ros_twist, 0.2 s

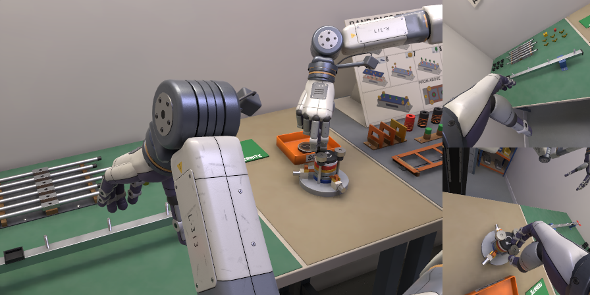R 533 -98 94, -1 -1 -100, -46 89 0, 23, tips 14 27 124, 24 64 125, 5 65 125, -10 43 56, -22 41 51. L 438 446 241, 0 0 -100, -100 0 0, 96, tips 15 12 123, 21 -106 124, 4 -106 125, -13 -107 122, -28 -104 102. Base. Camera -7 771 665, 61 -62 -50, -72 -70 -1

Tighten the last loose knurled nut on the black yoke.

right_twist: {linear: {x: 0.000, y: 0.000, z: 0.000}, angular: {x: 0.00, y: 0.00, z: 0.00}}
right_gripper: {position: 0.030}
right_thumb: {thumb_x: 0.007, thumb_y: 0.000, thumb_z: -0.001}
right_index: {index_x: -0.001, index_y: 0.007, index_z: -0.001}
right_middle: {middle_x: 0.005, middle_y: 0.000, middle_z: -0.001}
right_ring: {ring_x: 0.000, ring_y: -0.016, ring_z: 0.016}
right_little: {little_x: 0.000, little_y: 0.000, little_z: 0.010}
left_twist: {linear: {x: 0.000, y: 0.000, z: 0.000}, angular: {x: 0.00, y: 0.00, z: 0.00}}
left_gripper: {position: 0.096}
left_thumb: {thumb_x: 0.000, thumb_y: 0.000, thumb_z: 0.000}
left_index: {index_x: 0.000, index_y: 0.000, index_z: 0.000}
left_middle: {middle_x: 0.000, middle_y: 0.000, middle_z: 0.000}
left_ring: {ring_x: 0.000, ring_y: 0.000, ring_z: 0.000}
left_little: {little_x: 0.000, little_y: 0.000, little_z: 0.000}
cmd_vel: {linear: {x: 0.000, y: 0.000}, angular: {z: 0.00}}
